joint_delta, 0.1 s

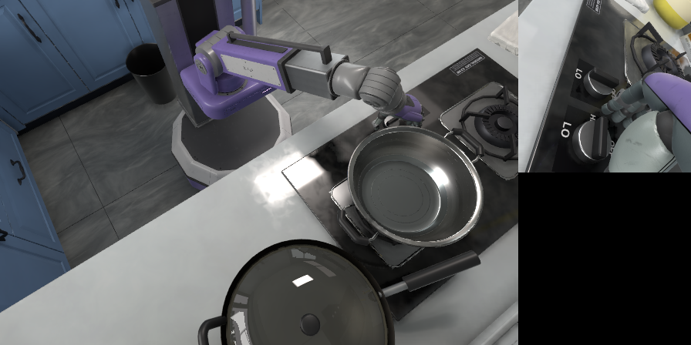R joints -12 116 117 32 -95 -52, 595 220 827, 0 0 -100, 31 95 0, 74, tips 15 3 122, 21 92 122, 4 92 122, -13 93 120, -28 93 103. Torso joints 264. Camera 814 -334 1574, -36 21 -91, 56 83 -3

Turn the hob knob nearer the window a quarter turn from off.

R499520508501484511501t500500500i500500500m500500500r500500500l500499500
